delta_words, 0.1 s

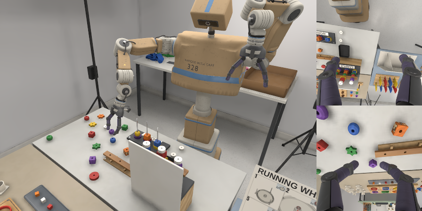R -246 702 962, -31 91 -28, 67 0 -74, 45, tips 0 -31 146, 0 31 147. L 367 345 828, -1 100 -2, 90 0 -44, 126, tips 0 75 146, 0 -74 147. Base. Camera 1630, 1 49 87, 100 -1 0

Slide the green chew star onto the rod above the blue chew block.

R left 50 down 26 away 6 tipnear 1 cw 1 tipleft 1 open 1t500499500i500501500 L right 0 tipaway 0 B500500500
